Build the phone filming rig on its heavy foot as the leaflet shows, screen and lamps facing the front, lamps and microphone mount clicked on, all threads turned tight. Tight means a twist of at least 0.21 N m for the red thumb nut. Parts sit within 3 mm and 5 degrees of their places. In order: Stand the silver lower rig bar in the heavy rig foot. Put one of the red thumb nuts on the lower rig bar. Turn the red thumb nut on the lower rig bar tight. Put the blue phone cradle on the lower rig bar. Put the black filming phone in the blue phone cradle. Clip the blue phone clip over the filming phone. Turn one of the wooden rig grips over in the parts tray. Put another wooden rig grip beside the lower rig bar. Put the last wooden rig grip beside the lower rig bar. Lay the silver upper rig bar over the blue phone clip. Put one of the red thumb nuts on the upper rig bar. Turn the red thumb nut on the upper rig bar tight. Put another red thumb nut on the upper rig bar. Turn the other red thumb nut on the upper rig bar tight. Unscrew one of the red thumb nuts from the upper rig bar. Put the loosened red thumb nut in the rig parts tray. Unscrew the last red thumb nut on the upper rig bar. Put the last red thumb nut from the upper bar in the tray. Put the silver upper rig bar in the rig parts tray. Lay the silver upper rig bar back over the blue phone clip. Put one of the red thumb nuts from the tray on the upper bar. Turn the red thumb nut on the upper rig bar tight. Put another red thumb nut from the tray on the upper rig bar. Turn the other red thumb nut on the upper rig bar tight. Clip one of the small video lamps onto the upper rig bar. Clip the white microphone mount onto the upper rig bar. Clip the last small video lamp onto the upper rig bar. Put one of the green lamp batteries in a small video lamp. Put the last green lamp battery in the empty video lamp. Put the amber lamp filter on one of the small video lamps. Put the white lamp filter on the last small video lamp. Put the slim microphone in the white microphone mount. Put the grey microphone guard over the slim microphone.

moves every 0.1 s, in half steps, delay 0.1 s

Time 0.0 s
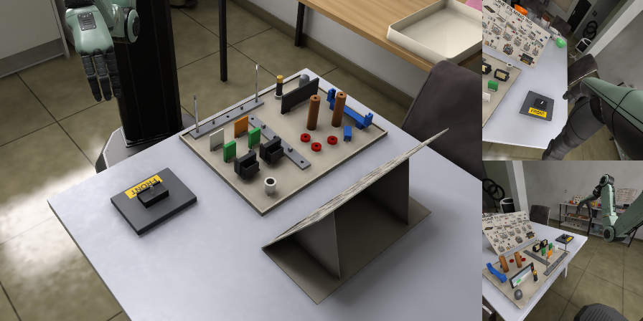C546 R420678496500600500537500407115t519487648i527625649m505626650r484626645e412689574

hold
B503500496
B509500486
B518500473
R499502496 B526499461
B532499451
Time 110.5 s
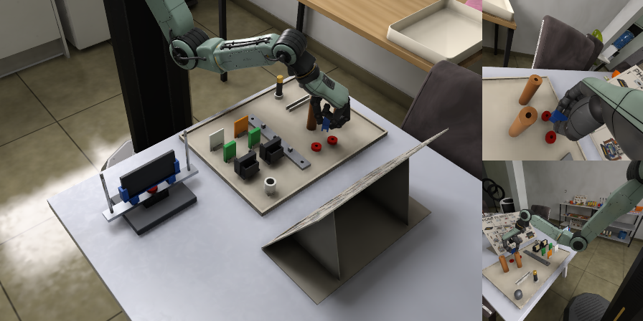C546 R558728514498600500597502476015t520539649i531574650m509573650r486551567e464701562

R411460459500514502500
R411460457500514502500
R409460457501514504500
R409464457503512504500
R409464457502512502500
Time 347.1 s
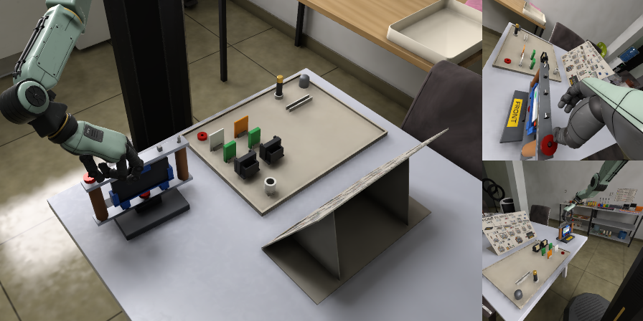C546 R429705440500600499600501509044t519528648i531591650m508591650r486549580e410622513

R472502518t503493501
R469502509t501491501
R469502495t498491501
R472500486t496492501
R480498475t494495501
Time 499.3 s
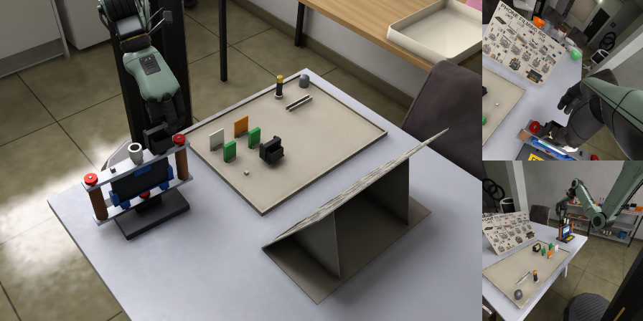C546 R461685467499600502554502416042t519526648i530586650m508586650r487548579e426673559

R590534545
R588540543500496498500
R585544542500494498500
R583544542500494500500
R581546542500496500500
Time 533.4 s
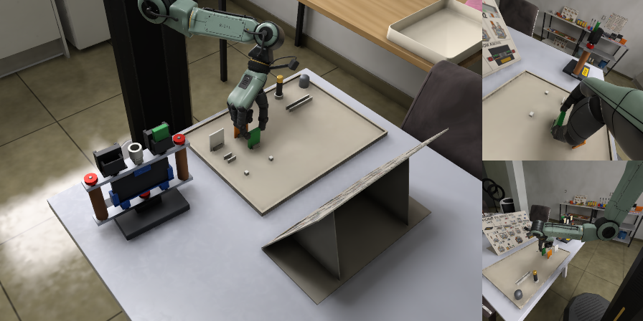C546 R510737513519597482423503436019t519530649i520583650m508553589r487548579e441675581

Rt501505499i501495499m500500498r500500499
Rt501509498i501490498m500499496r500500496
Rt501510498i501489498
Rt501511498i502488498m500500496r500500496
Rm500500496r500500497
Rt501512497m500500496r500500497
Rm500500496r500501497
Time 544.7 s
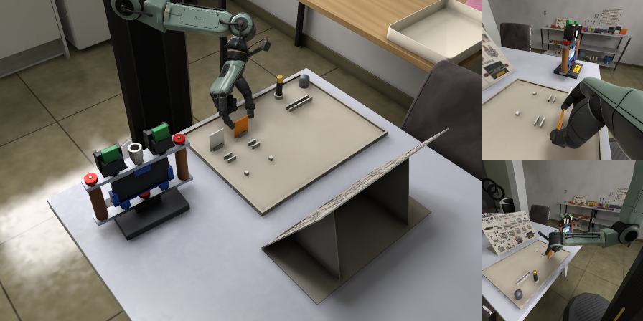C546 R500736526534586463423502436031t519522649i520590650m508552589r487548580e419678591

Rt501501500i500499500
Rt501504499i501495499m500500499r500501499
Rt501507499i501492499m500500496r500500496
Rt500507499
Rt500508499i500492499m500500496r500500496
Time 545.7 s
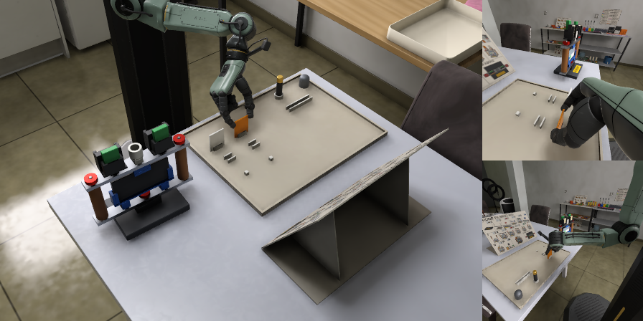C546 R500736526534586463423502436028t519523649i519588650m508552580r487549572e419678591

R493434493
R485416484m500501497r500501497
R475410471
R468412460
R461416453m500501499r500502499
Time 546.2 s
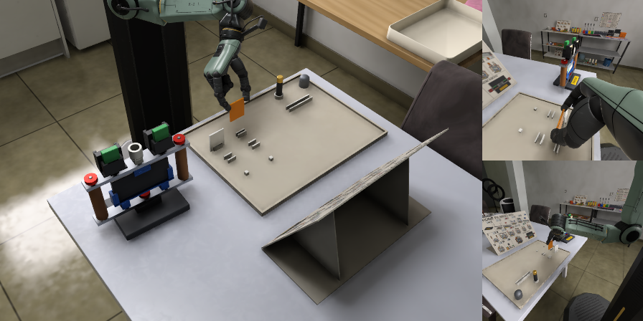C546 R496715521534587463423503436029t519523649i519588650m508553576r486550568e417678592

R453420446498502500500
R449424443498504500500
R448428439
R446434435
R443438434498504500500
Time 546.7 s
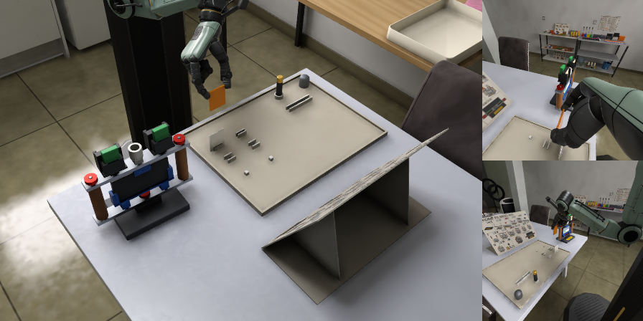C546 R482694506534587463423503437029t519523649i519588650m508554575r486552567e417678593

R441442432
R441444430
R439450428498504502500
R436452427
R436458425
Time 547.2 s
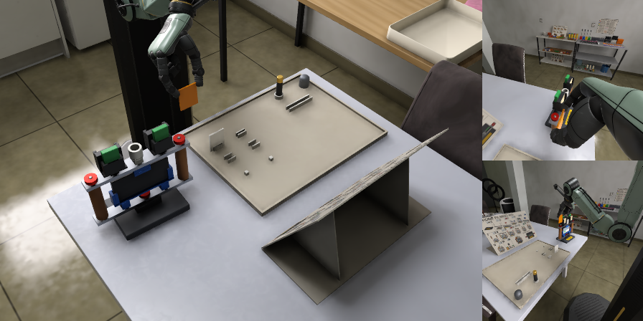C546 R466679487533587463421503438029t519523649i519588650m508554575r486552567e423678587

R436466425498504500500
R441480430
R451496441
R468510464
R485520484
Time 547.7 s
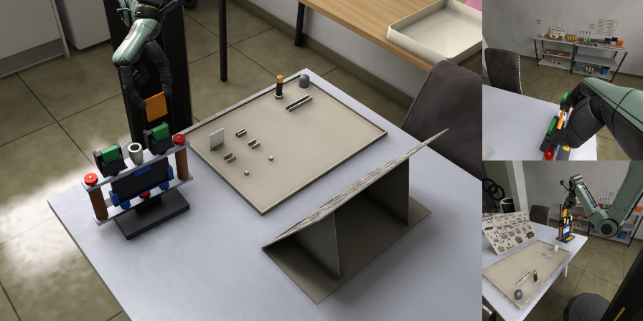C546 R450673469533586462421503439029t519523649i519588650m508554575r486552567e427677576

R495516497
R500506500
hold
R500500498500502500500t499508499
hold
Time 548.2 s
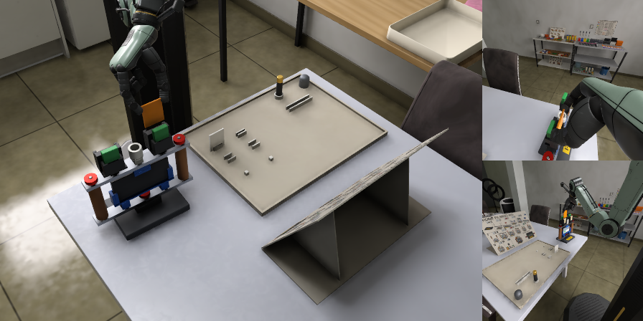C546 R449675468532586461420503440029t519523649i519588650m508554575r486552567e426677577

R500502500
R500506500
R500512500498498502500
R500514498
R500516500500500500500
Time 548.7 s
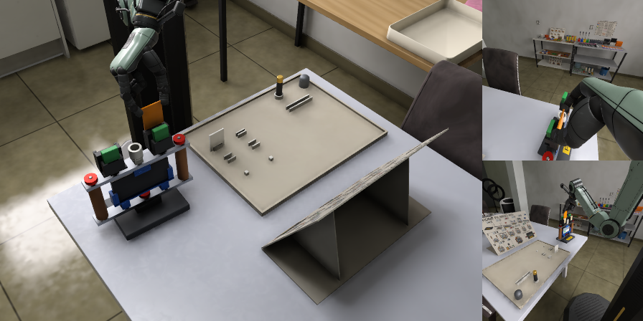C546 R449677468531587461420502439029t518523649i519588650m508554575r486552567e426677577

R500526500
R500536500
R498546500
R498546500
R500536500
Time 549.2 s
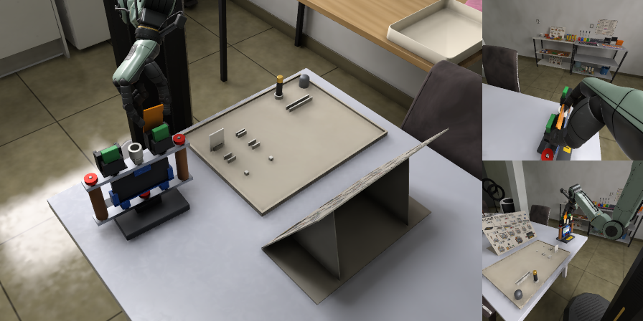C546 R449685468532586461420502440030t518522649i520587650m508554575r486552567e424677581

R500526500
hold
Rt502509499
hold
hold
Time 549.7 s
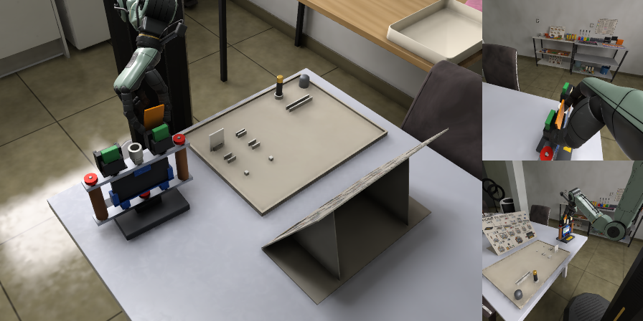C546 R449689468531586461420501440029t518523649i520588650m508554575r486552567e423678584

R502486500
R502468500
R502462500
R500470500
R500482500
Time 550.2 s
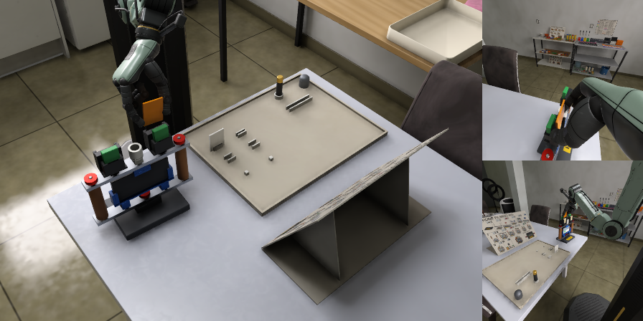C546 R449683468532586461420502440029t519523649i519588650m508554575r486552567e424677581

hold
hold
hold
R505484507
R513470516
R530484536500500498500
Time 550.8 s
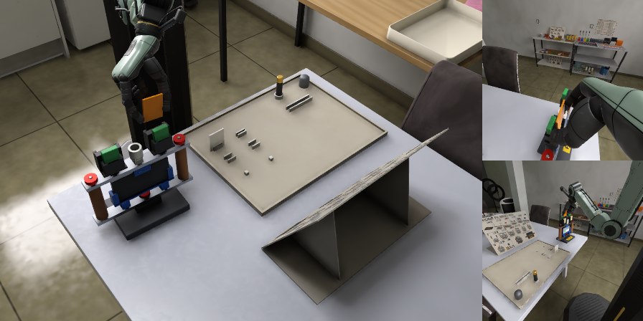C546 R450680468532587461420502440029t519523649i519588650m508554575r486552567e425677580

R549508555
R557528566500500498500
R559542568
R559552568499498496500
R557556566
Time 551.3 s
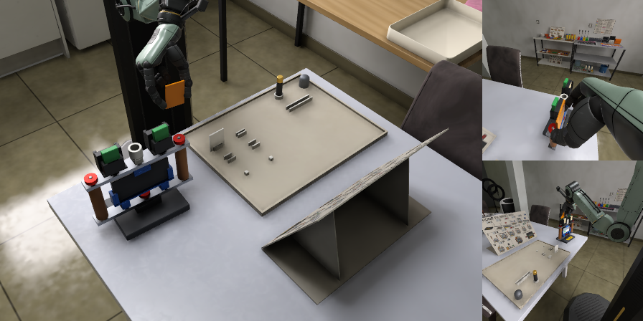C546 R462683483532586460420502440029t519523649i519588650m508554575r486552567e422678588

R554558565
R554560563502498498500
R554564563501498496500
R554564561
R552566561502500498500
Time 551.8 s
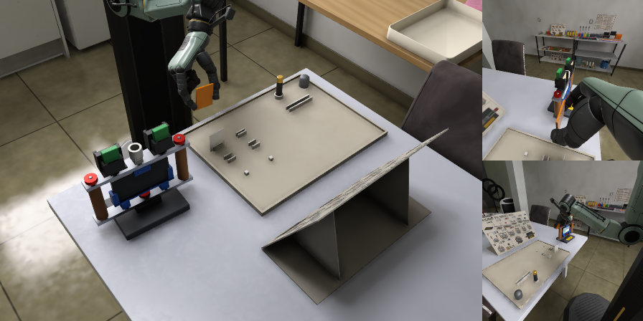C546 R478699501535585459420504440029t519523649i519588650m508554575r486552567e415678595

R551568559
R551570557503498495500
R549570557
R547574556502498498500
R542576550
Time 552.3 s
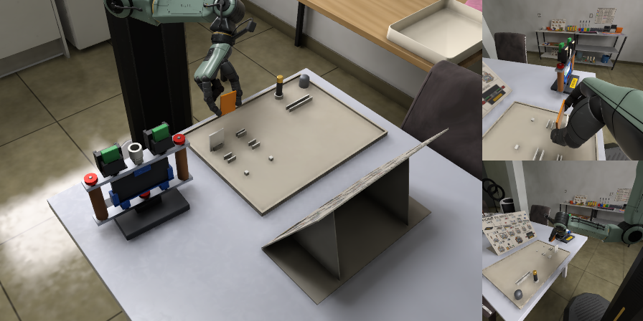C546 R492718517536584459420505440029t519523649i519588650m508554575r486552567e414678593

R532572538502498498500
R522564523
R510548513
R501532504
R498516500
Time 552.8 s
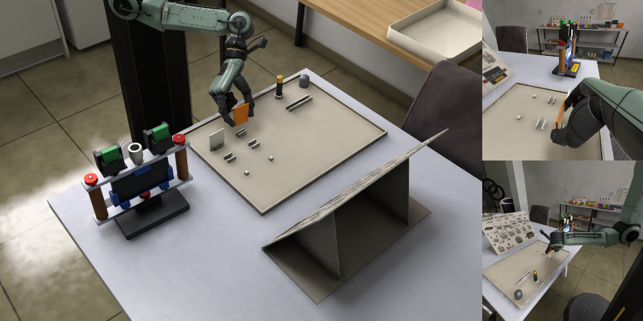C546 R500736526537583459421506439029t519523649i519588650m508554575r486552567e418678591

R500504500502500500500
hold
hold
R500502500502500502500
R500504500503500504500
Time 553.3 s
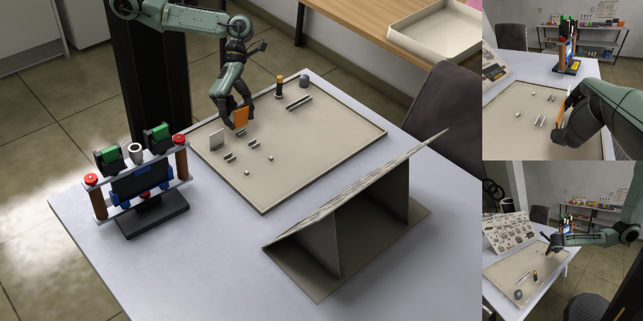C546 R500738526538584460421507439029t519523649i519588650m508554575r486552567e418678591

R502508500503500504500
R502510500
R500512500500498502500t500508499
R498516500
R500516502500500500500
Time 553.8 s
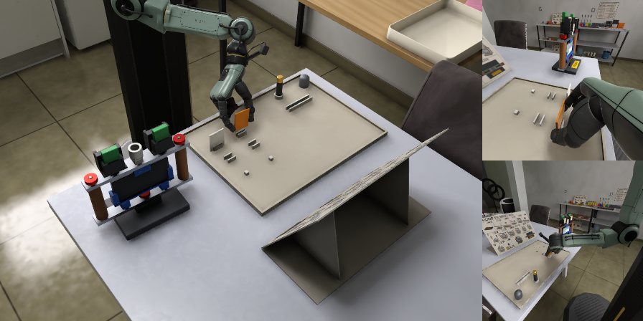C546 R500740526536585462421506439029t519523649i519588650m508554575r486552567e420678591

R500514502
R500508500
hold
hold
hold
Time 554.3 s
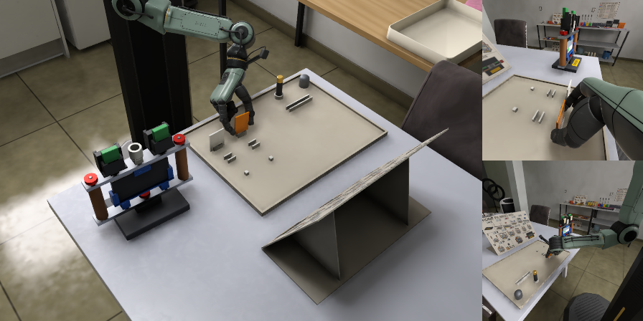C546 R500743526536585462421506439029t519523649i519588650m508554575r486552567e420678591

Rt500504499i501496499
Rt499500500i500499500
Rt500499500i500501500
hold
Rt500499500i500501500
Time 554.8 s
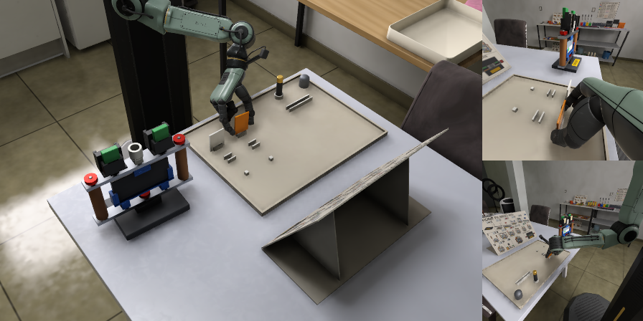C546 R500743526536585462421506439031t518521649i519589650m508554575r486552567e420678591

Rt500499500i500501500
Rt500495500i500505500m500500501r500500501
Rt501495500i500506500m500499506r500498505
Rt501497500m500499507r500499506
Rm500500507r500499506
